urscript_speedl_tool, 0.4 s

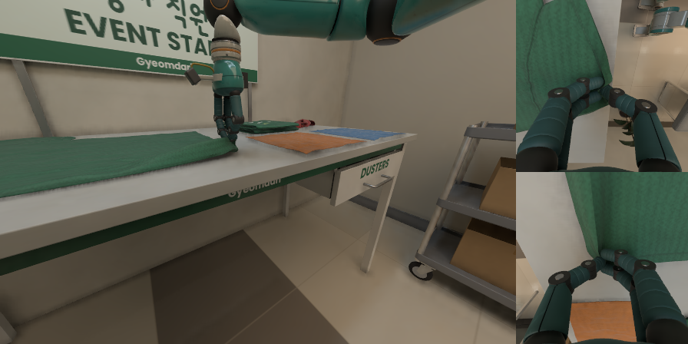R -64 58 406, 0 100 1, -56 0 83, 0, tips 0 -4 142, 12 6 145, -12 4 144. L -399 55 23, 1 100 -2, 56 -2 -83, 0, tips 0 6 142, 12 -6 145, -12 -7 145. Base. Head -34 20. Camera 900, 0 34 94, 100 0 0

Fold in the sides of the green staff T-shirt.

speedl(in_tool([-0.013, -0.057, -0.009, 0.00, 0.00, 0.00]), a=5) # right
rq_move(255) # right
set_thumb([0.000, 0.000, 0.000]) # right
set_index([0.000, 0.000, 0.000]) # right
set_middle([0.000, 0.000, 0.000]) # right
speedl(in_tool([0.013, 0.057, -0.007, -0.09, 0.00, 0.00]), a=5) # left
rq_move(255) # left
set_thumb([0.000, -0.003, -0.001]) # left
set_index([0.000, 0.000, 0.000]) # left
set_middle([0.000, 0.000, 0.000]) # left
set_base([0.000, 0.000, 0.000])
set_head([0.00, 0.00])
